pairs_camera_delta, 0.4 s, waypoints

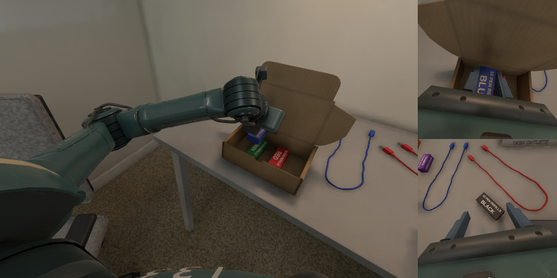R 514 161 345, 22 9 97, 96 18 -23, 82. L 156 -42 512, 47 14 87, 78 40 -48, 33. Base. Camera 413, 0 -76 -65

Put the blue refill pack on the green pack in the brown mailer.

R: position x=+7 y=+5 z=+51 | L: position x=+9 y=+17 z=+38 rotation rx=+0.1 ry=+0.0 rz=-0.2 grip=-4 | base forward=+0 left=+0 turn_left=+0.0
